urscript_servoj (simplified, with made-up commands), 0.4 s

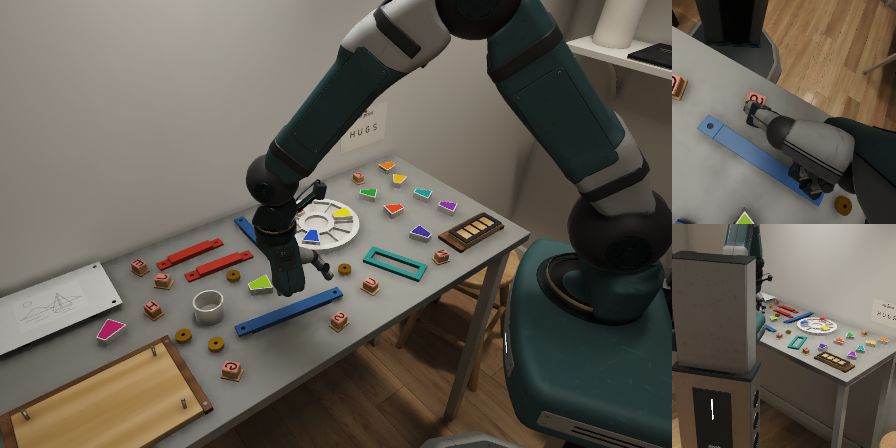R joints -6 35 110 35 -125, 528 11 80, 40 -45 -80, -53 60 -60, 0, tips 89 66 81, 20 42 64, 5 40 64. Torso joints 642. Base. Camera 245 570 672, 25 -76 -60, -94 -33 3
servoj([-0.1008, 0.6072, 1.9189, 0.6152, -2.1903])
rq_move(255)
set_thumb([0.089, 0.066, 0.081])
set_index([0.020, 0.042, 0.064])
set_middle([0.005, 0.040, 0.064])
set_torso([0.642])
set_base([0.000, 0.000, 0.0000])

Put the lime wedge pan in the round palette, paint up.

servoj([-0.1009, 0.6026, 1.9242, 0.6140, -2.1901])
set_base([0.092, -0.002, -0.0450])
